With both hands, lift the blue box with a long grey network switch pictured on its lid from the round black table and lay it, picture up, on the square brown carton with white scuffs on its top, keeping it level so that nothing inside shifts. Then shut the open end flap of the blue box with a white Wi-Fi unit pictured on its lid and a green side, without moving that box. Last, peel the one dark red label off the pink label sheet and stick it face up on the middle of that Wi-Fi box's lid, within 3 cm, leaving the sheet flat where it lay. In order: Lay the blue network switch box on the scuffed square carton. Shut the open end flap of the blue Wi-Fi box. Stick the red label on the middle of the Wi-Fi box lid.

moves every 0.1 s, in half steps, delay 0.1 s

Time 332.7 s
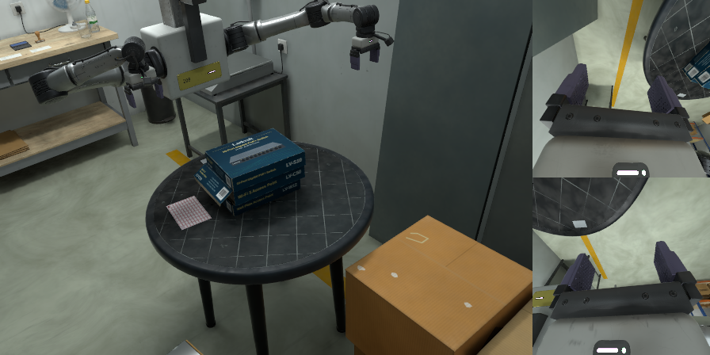C533 R378656631500600500420500439094e300633626 L579662686500600500420500440094e543627759

hold
B504500500
B516500500
B531500500
B545501500
B554501500
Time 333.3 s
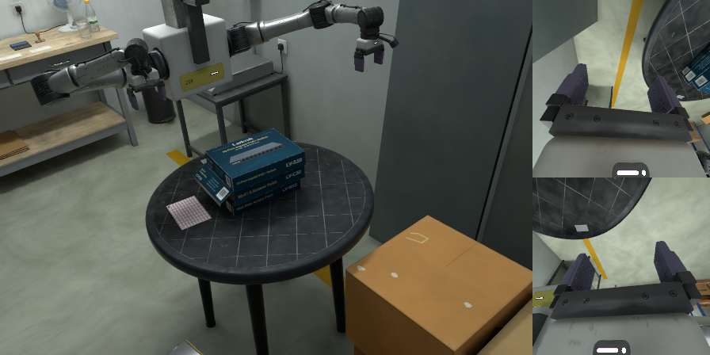C533 R383656625500600500420500439094e304633620 L583662680500600500420500440094e547627754

B558500500
B557500500
B551501499
B540501499
B527500500
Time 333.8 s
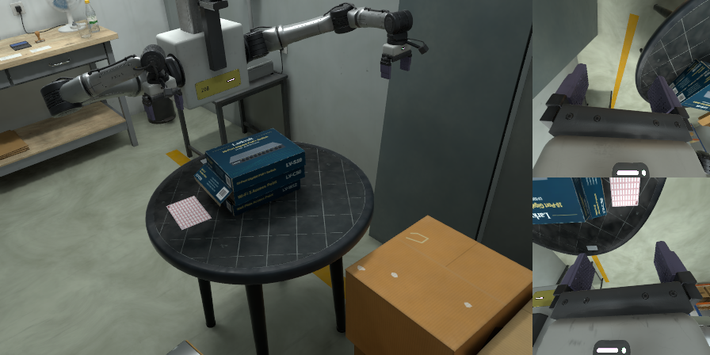C533 R402656600500600500420500440094e322633597 L602661655500600500420500440094e565627730

B511500500
hold
hold
hold
hold
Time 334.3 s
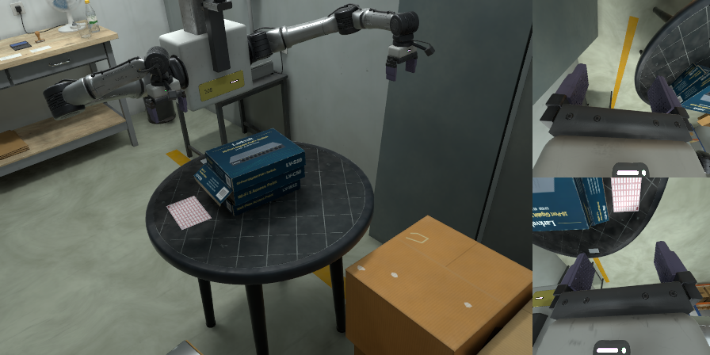C533 R404656598500600500420500440094e327633592 L605662653500600500420500440094e569627725

hold
hold
hold
R504502501500500498500 L484504496500500502500
R508506500503500497500 L463508491497502505500
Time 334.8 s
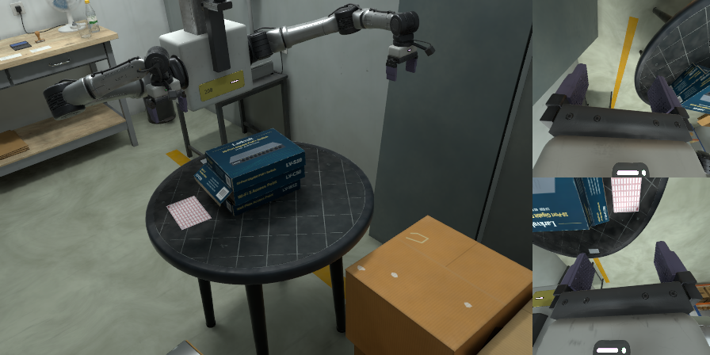C533 R405656597500600500420500440094e326633592 L604662652500600500420500440094e569627725

R513512499503502495500 L436516485494502509500
R516518500504502493500 L414522482493502511500
R523524499507504489500 L400524479491504514500e504510517
R529528499509504488500 L397526476490504516500e503510513
R535534500509504486500 L395526476491504514500e503512507
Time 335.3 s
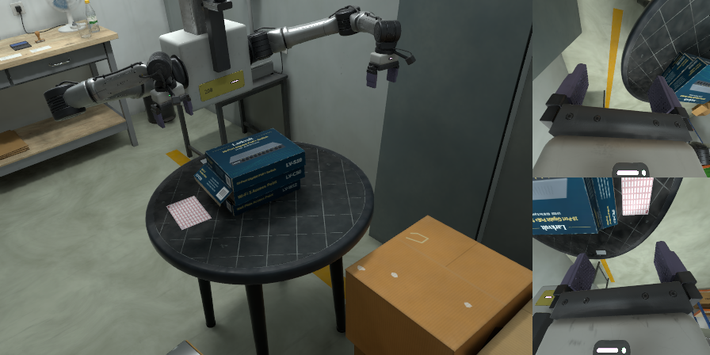C533 R410661597507600505419509442094e327634591 L584667647490599494419488442094e570630729

R537536500510504482500 L394526478491504514500e503514505
R537536498510504482500 L392524477490504516500e502514499
R537536498510506482500 L394524478490504516500e502514492
R539536499510506482500 L395526476490504516500e501512488
R539534499510504482500 L395524476490504516500
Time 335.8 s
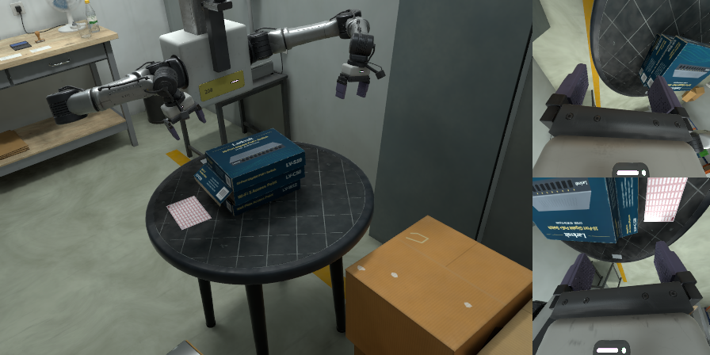C533 R420671597523596514420527447094e328637590 L555674641477596486420473447094e571633729

R537534498510504482500 L392526477492504517500
R537536498510506482500 L392524477491504514500
R539536499512506484500 L393524475491504514500
R537534498510504484500 L395524476490504516500e495510460
R535532498510504484500 L393524475490504516500
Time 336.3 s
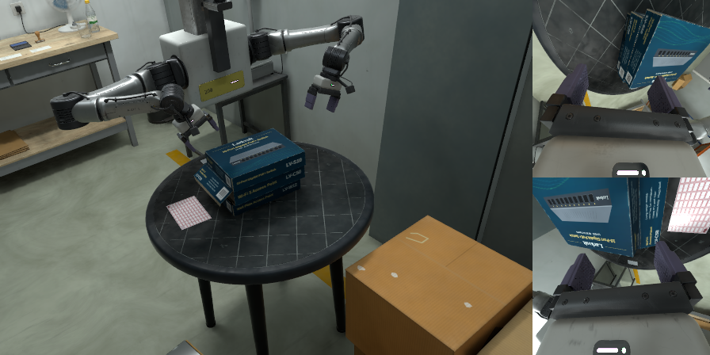C533 R430680597538590522423544454094e331640588 L526681634464591479423458453094e571637722

R531528499509504486500 L394524478491504514500
R525524500507504487500 L396524478491504514500
R520520501505502489500 L403522477491504514500
R515512499504502493500 L426518483493504511500
R509506498 L453512489494502507500
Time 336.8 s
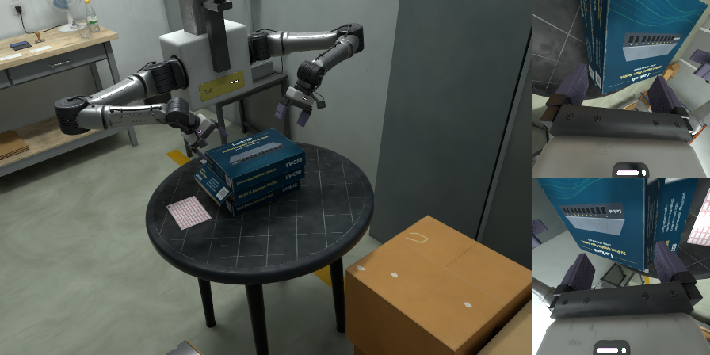C533 R438687597549583527428556460094e333643586 L499687628452584474427445459094e568642709

R504504499500500498500 L479504495
R502502500500500498500
hold
L500500498
R500502500 L500502498
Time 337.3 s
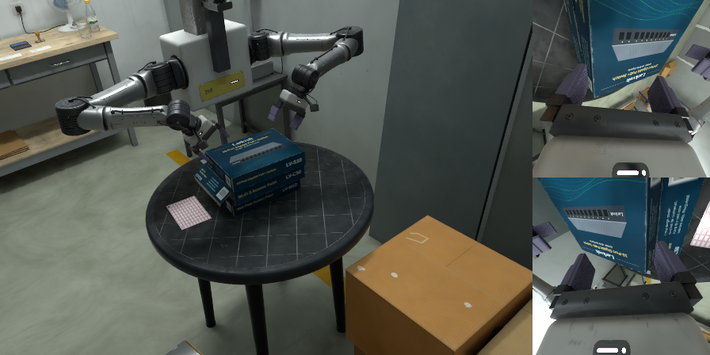C533 R438688596550582528428557461094e334644585 L495688628450582472428443461094e567643705

R502512500 L500514500e497500495
R503526503 L500528500
R507544504e510506492 L499542498
R509554504e517506490 L499554498
R509554504e521508488 L497554497
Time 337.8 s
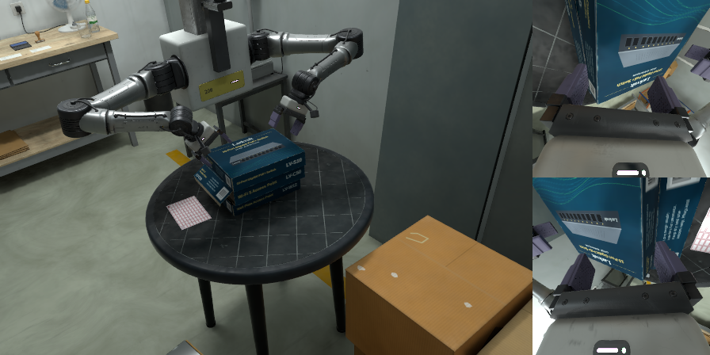C533 R440695597550582528428557461094e335645584 L495695627450582472428443461094e567645704

R511548507 L493548496
R513538507 L487536493
R515528508 L486530491
R517516508 L486516491
R517508508 L485506492
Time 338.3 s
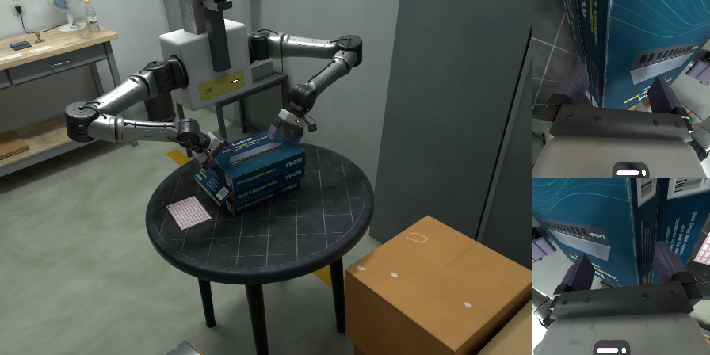C533 R443706599550582528428557461094e340648581 L492706625450582472428443461094e566651701

R515502508 L485502492
R513500507 L483500492
R516498510 L482500490
R518498510 L480500489
L478498489496502507500
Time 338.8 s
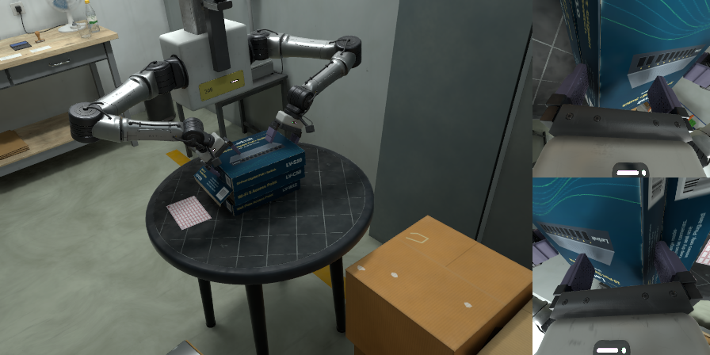C533 R445707600548584526426555460094e344648579 L491706624453584474427446459094e565651698

hold
hold
R516492510 L479494491
R516486510 L479486491
R517474508 L479476491
R519466506 L482466490
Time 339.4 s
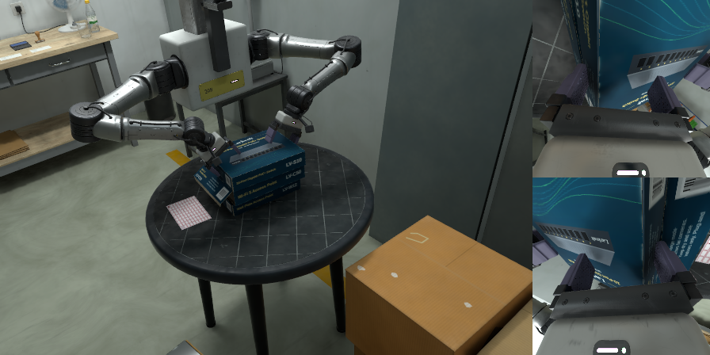C533 R445706600547584526426554460094e345647579 L491706625453585474426447459094e564650697

R528462504 L491462488494500509500
R538464503504498491500 L502464484
R558472497 L519472480494498509500
R578478489504496491500e564490474 L538478476
R593484487505496489500e581490471 L553484473494498509500e511506523
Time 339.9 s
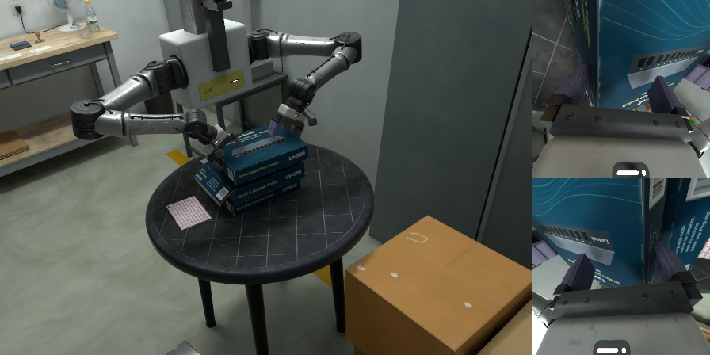C533 R449699598546585526426553459094e348645577 L495699623453585474426447458094e565647699

R602488485505496489500e588496473 L560488471494496509500e507506524
R605490483502494490500e592500476 L563488469494496509500e508510520
R605492483502494490500e593506480 L563492469494496509500e509516516
R605490483505496489500e590508486 L564490470492496508500e507512514
R605488483505496489500e591510490 L564492470492496508500e504514507
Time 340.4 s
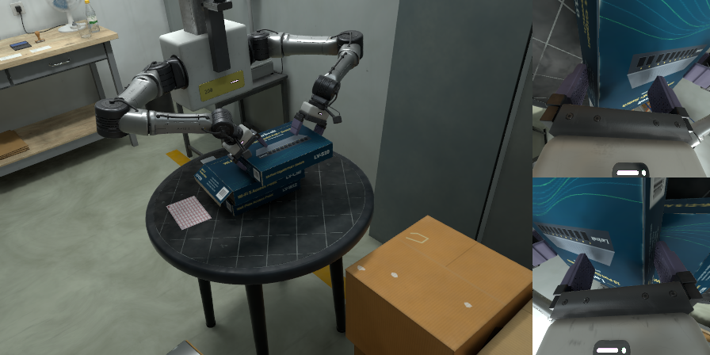C533 R471698592545585529428553456094e371642571 L516697618454584472428446455094e568648706

R605488483504494491500e592514495 L564492470494496507500
R605488483504494491500e590514500 L563490469494496507500
R605490483502496490500 L565490468494496507500
R604490487502496490500 L565492468494496507500
R604484485504496491500 L565486468492496506500
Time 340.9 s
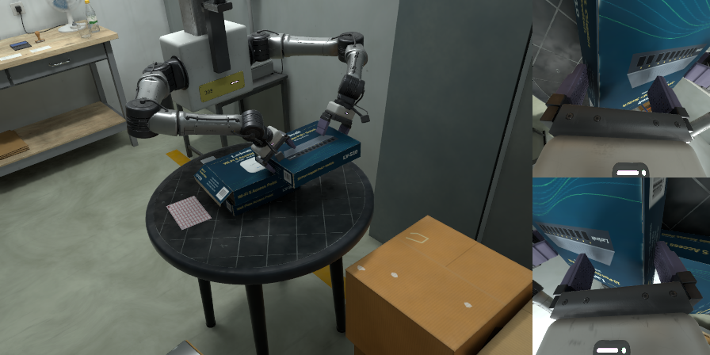C533 R495697584544584531430554453094e394645571 L538697613455584470431446452094e568650708

R604488485504496491500 L563490467492496506500e495506487
R597490488504496491500 L556490470494496507500e493506478
R586490493504496493500 L546490472e491506475
R566490499 L528492476494498507500e493504484
R546490505504498491500 L511494480
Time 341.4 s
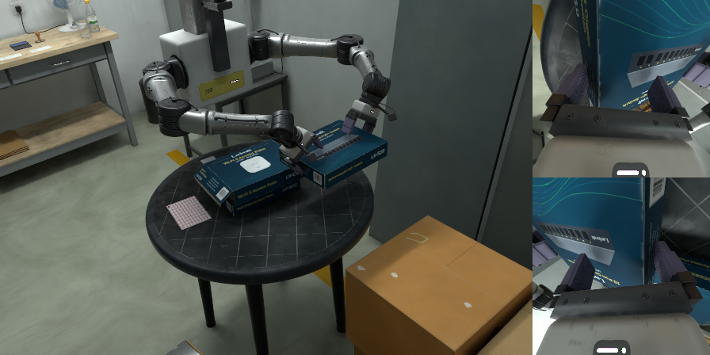C533 R516696578543584533432554450094e416648575 L558696609456584468433446449094e567651704

R531490509 L493492484
L485492484
hold
R517490514 L483492486
hold
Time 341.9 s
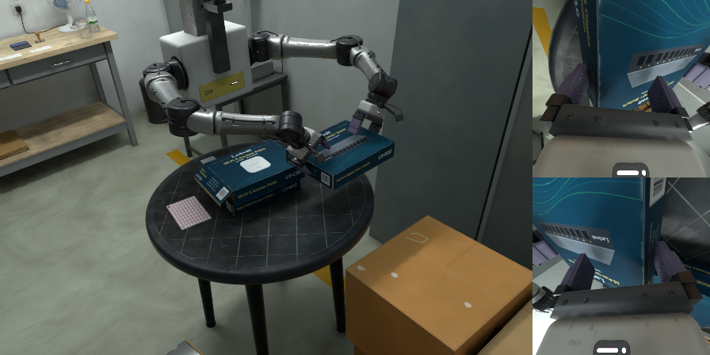C533 R520696576543584533433554450094e421649577 L562696608456584468434446449094e567651703

B501500500
B502500500
hold
hold
B501500500
B502500500
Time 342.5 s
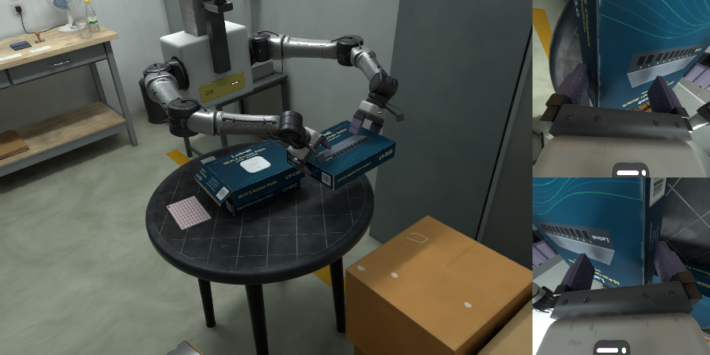C533 R521696576543584533433554450094e421649577 L562696607457584467434446449094e567651702

B502500500
B503500500
B504500500
B504500500
B504500500
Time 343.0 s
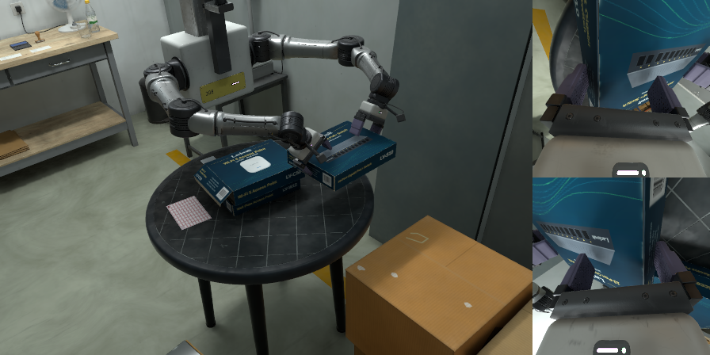C533 R522696575543584533433554450094e422649576 L563696606456584468434446449094e568651701

B505500500
B506500500
B506500500
B507500500
B507500500
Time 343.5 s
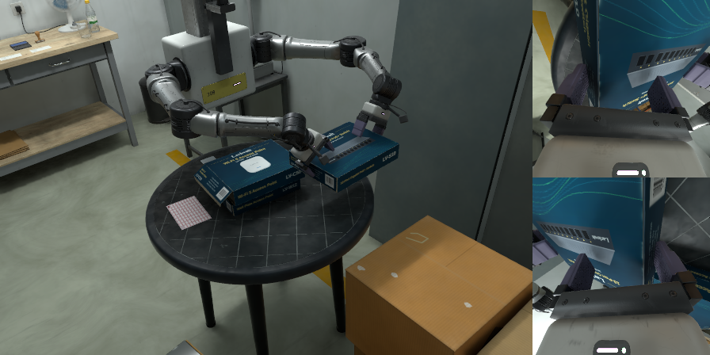C533 R523696573543584533433554450094e424649573 L565696604456584468434446449094e570651699

B508500500
B508500500
B508500500
B509500500
B510500500
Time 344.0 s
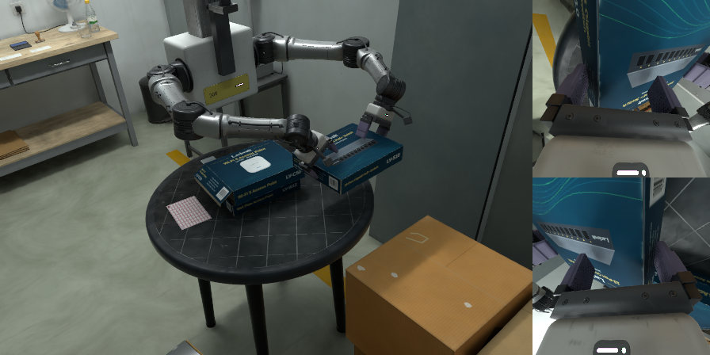C533 R526696569543584533433554450094e427649569 L568696600456584468434446449094e573651695

B510501500
B510501500
B510500500
B510500500
B510500500
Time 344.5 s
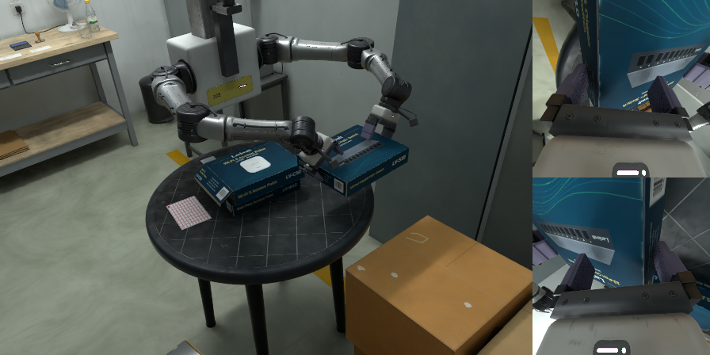C533 R529696565543584533433554450094e430649566 L571696597457584468434446449094e576651691

B511500501
B511500501
B511500500
B511500500
B511500500
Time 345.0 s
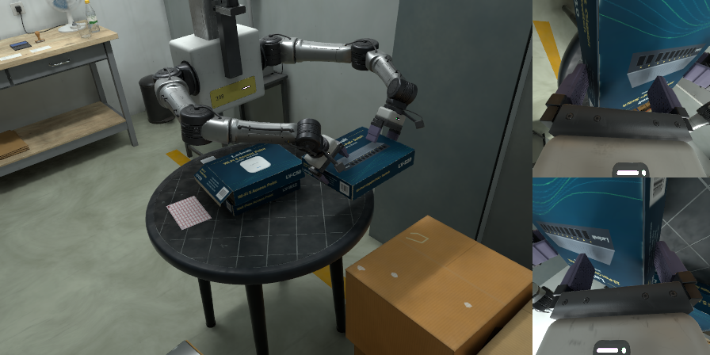C533 R533696561543584533433554449094e433649561 L574696592457584467434446448094e579651687

B511500500
B511500500
B511500500
B511500500
B510500500
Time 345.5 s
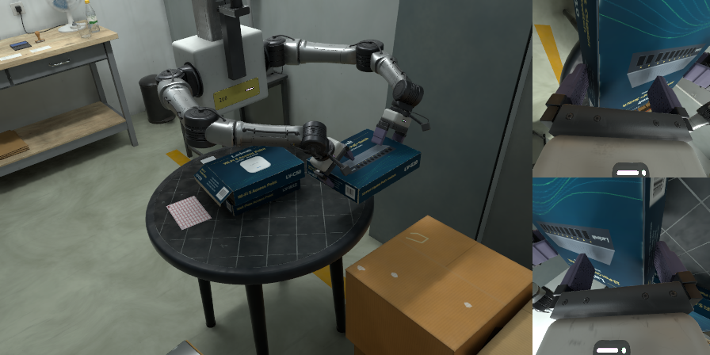C533 R537696555543584533433554449094e438649555 L578696587457584467434446448094e583651681

B510500500
B510501500
B510501500
B509500500
B509499500
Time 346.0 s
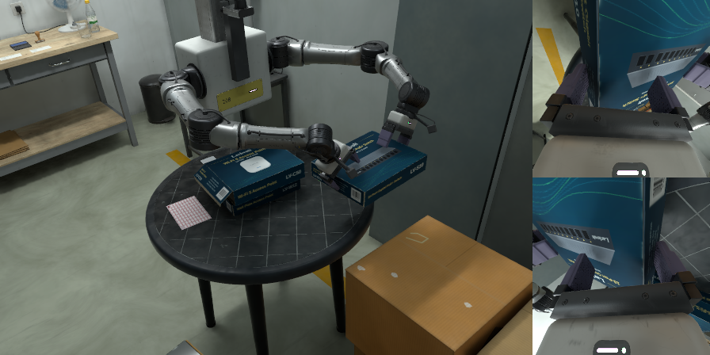C533 R541696551543584533433554449094e441649551 L582696583457584467434446448094e587651677

B509500500
B508501500
B508500500
B507500500
B507500500
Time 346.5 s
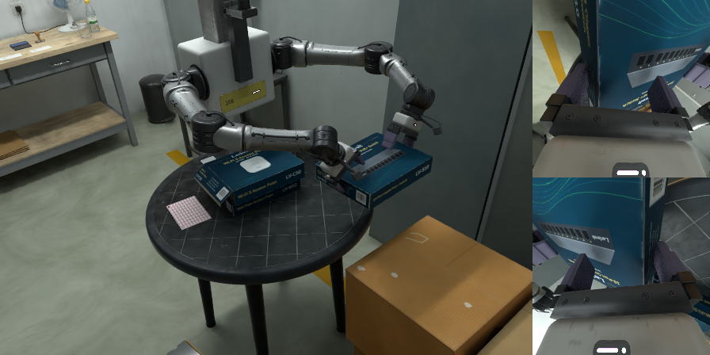C533 R543696548543584533433554449094e444649548 L585696579457584468434446448094e590651674

B506500500
B506500500
B505500500
B505500500
B504500500
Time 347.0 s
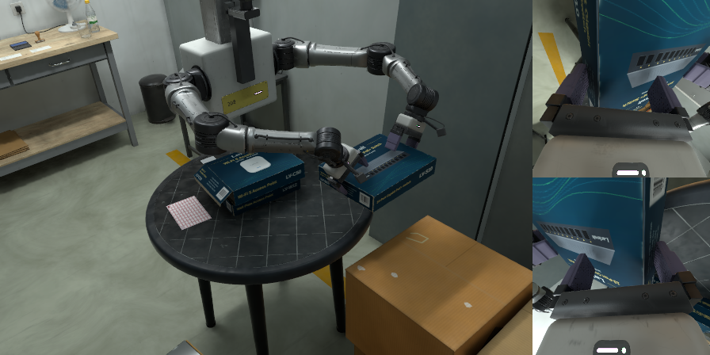C533 R545696545543584533433554449094e445649546 L586696577457584467434446448094e591651671

B504500500
hold
B502500500
hold
B501500500
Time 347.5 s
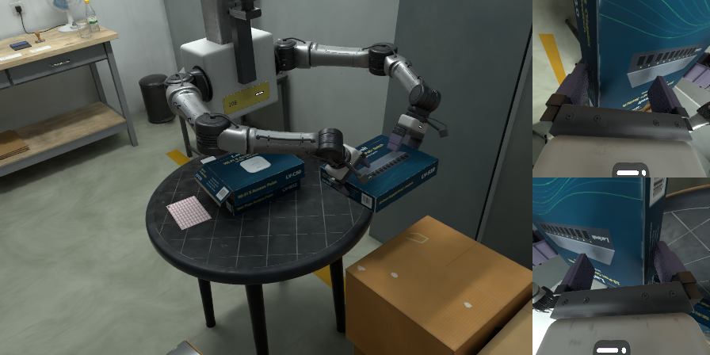C533 R546696544543584533433554449094e447649544 L587696575456584467434446448094e592651670

hold
hold
B501500500
B502500500
B503500500
B503500500
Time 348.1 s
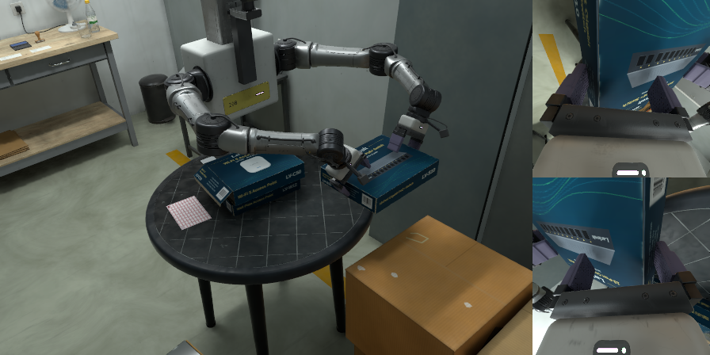C533 R547696543543584533433554449094e447649544 L588696574457584467434446448094e593651669

B504500500
B504500500
B505500500
B506500500
B506500500
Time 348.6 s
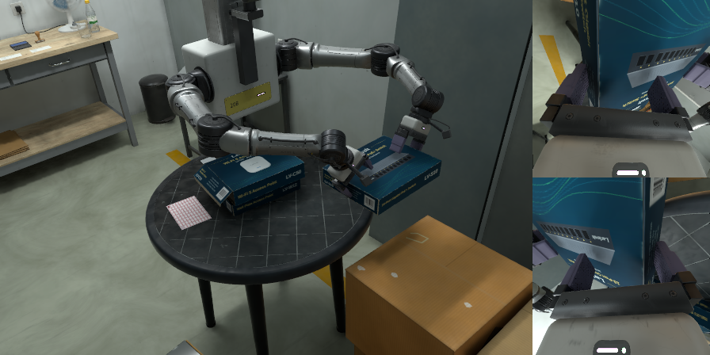C533 R548696541543584533433554449094e449649542 L589696572456584468434446448094e594651667

B506500500
B507500500
B508500501
B508500501
B509500500
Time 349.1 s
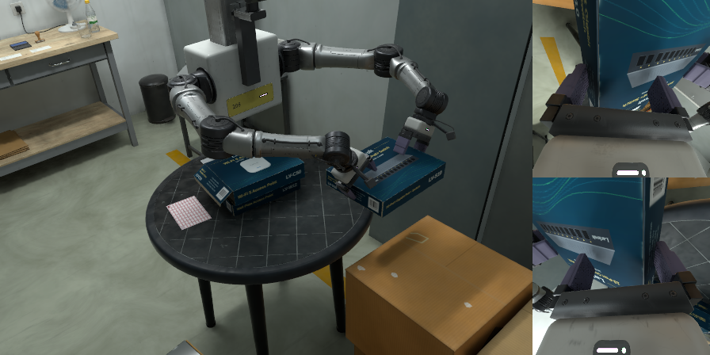C533 R550696538543584533433554449094e450649539 L592696570457584467434446448094e596651665

B509501500
B509501500
B509500500
B510499500
B510500500
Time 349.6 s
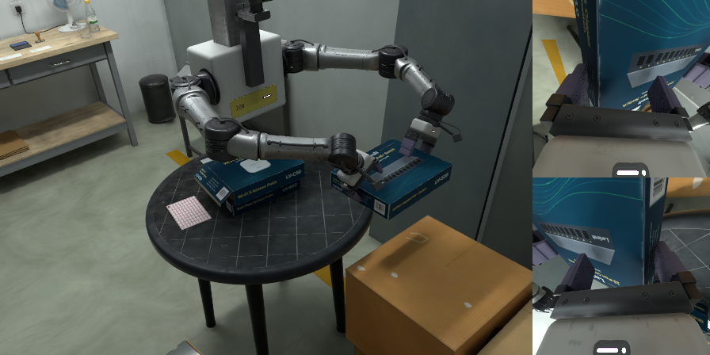C533 R554696535543584533433554449094e454649535 L595696566457584467434446448094e599651661

B511501500
B511500500
B511500500
B511500500
B511500500
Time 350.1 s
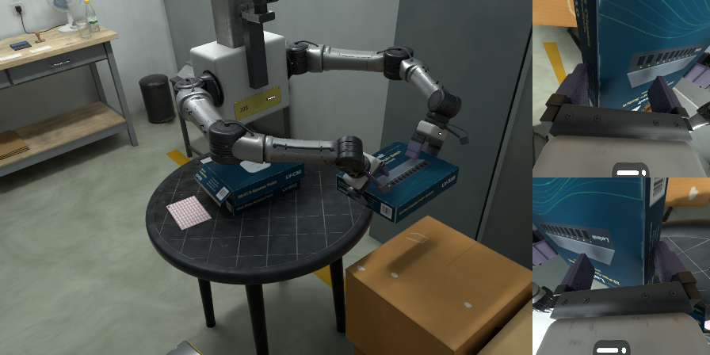C533 R557696530543584533433554449094e457649531 L599696561457584467434446448094e603651657

B511500500
B511500500
B511500500
B510500500
B510500500
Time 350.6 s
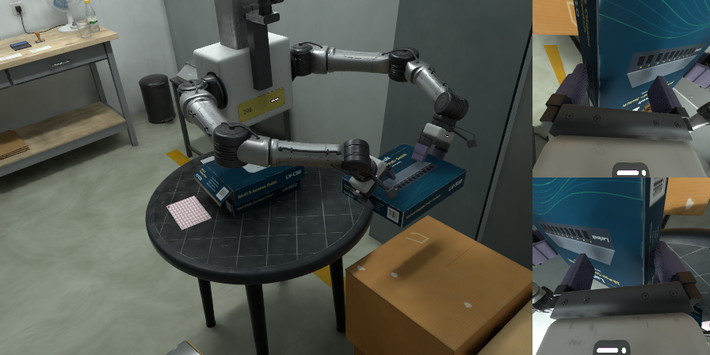C533 R561696525543584533433554449094e461649526 L602696556457584467434446448094e606651652

B511500500
B511500500
B510500500
B509500500
B509500500
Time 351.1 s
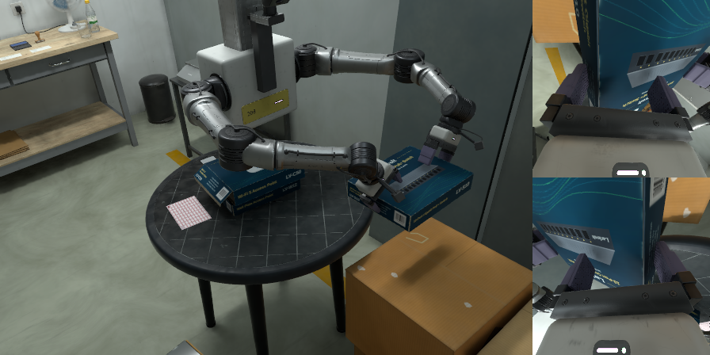C533 R564696520543584533433554449094e465649521 L606696552457584467434446448094e610651647

B509500500
B509501500
B508501500
B508500500
B507499500
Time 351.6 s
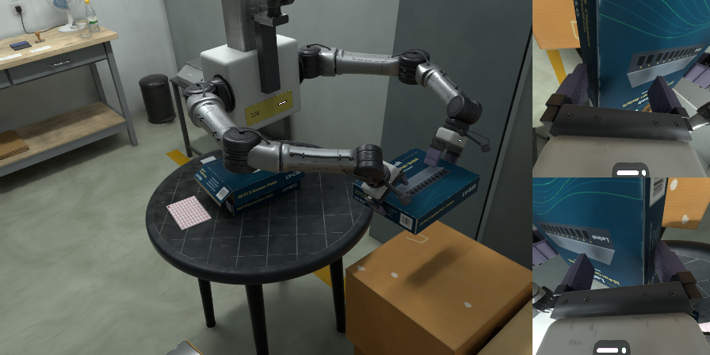C533 R568696517543584533433554449094e468649517 L609696548457584467434446448094e613651643

B507500500
B506501500
B506500501
B505499501
B504500500
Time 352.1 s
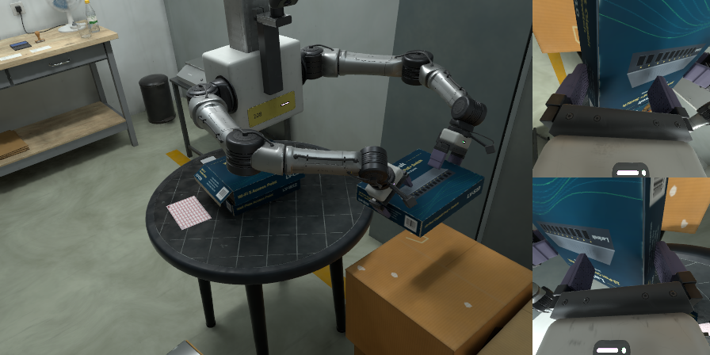C533 R570696515543584533433554449094e470649515 L611696546457584467434446448094e615651641

B503501499
B503500500
B503500500
hold
B501500500
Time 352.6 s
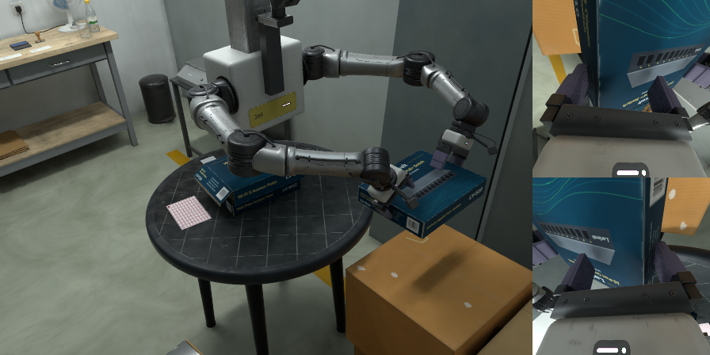C533 R570696513543584533433554449094e471649513 L612696544457584467434446448094e616651639

B501499500
B509500500
B522501500
B532500501
B532500501
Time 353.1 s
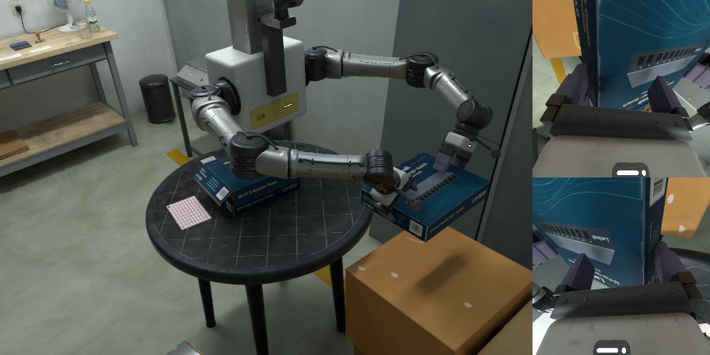C533 R575696507543584533433554449094e476649507 L616696539457584467434446448094e621651633

B521500500
hold
hold
hold
hold
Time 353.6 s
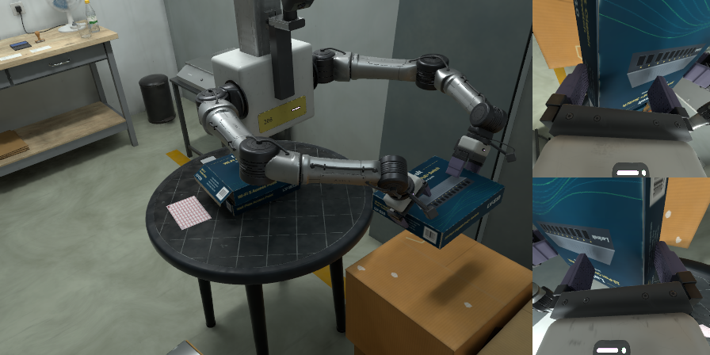C533 R578697503543584533433554449094e479649503 L619696535456584468434446448094e624651629

hold
hold
hold
hold
hold
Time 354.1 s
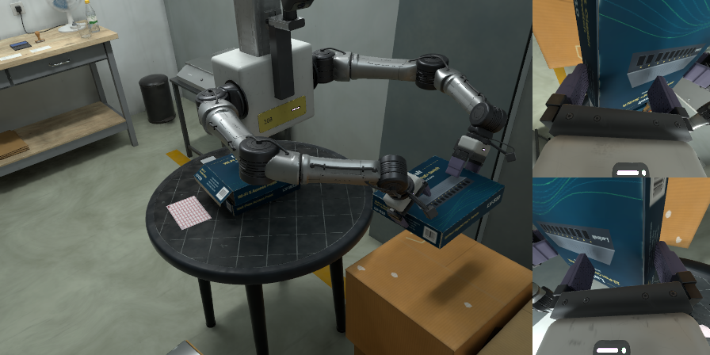C533 R578696503543584533433554449094e479649503 L620696534457584467434446448094e624651629

hold
hold
hold
R517504514 L482506488
R517522514 L483522486
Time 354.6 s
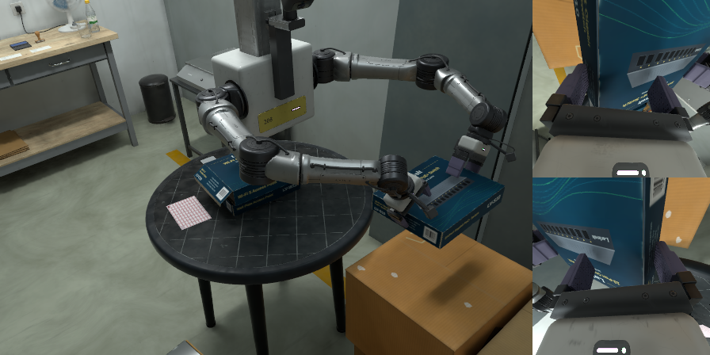C533 R579696502543584533433554449094e479649503 L620696534457584467434446448094e624651629

R515548514 L482548488
R515566516 L480568487
R515578516 L480580487
R517580514e514550511 L483582486e488546489
R518582512e517550514 L483582486e487546485
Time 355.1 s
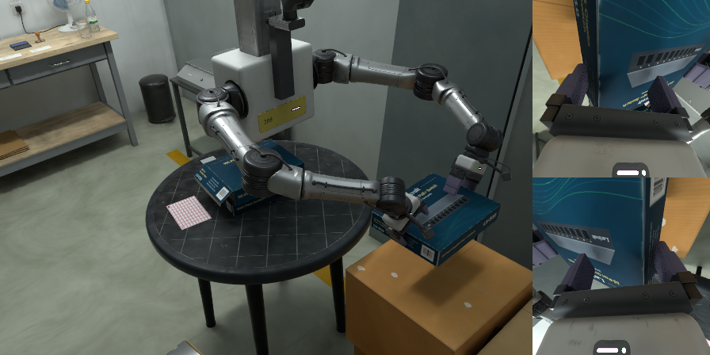C533 R578714503543584533433554449094e480659504 L620714534456584467434445448094e623660628

R517582514 L483582486e483552484
R517584514 L483584486e480554481
R517582514 L483584486e478552480
R517580514 L481584485e474552478
R517574514 L483576486
